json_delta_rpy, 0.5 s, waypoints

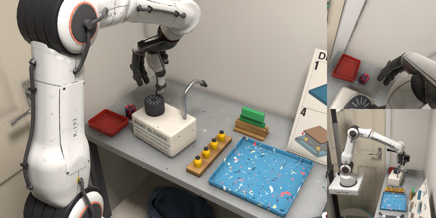R 571 164 1001, 0 -1 -100, 34 94 -1, 64, tips 22 28 176, 34 114 178, 9 114 178, -14 57 94, -30 55 85. Base. Camera -211 -448 1603, 66 48 -57, 55 -83 -6

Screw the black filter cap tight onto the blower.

{"arm": {"position": {"x": -11.7, "y": -6.2, "z": -4.7}, "rotation": {"roll": 0.1, "pitch": -0.2, "yaw": 0.1}, "grip": 0.57, "thumb": {"thumb_x": -1.6, "thumb_y": -14.1, "thumb_z": 0.7}, "index": {"index_x": 0.0, "index_y": 0.5, "index_z": 0.0}, "middle": {"middle_x": 0.0, "middle_y": -0.1, "middle_z": 0.0}, "ring": {"ring_x": 0.0, "ring_y": 0.0, "ring_z": 0.2}, "little": {"little_x": 0.4, "little_y": 0.0, "little_z": 0.0}}, "base": {"forward": 0.1, "left": -0.1, "turn_left": 0.0}}
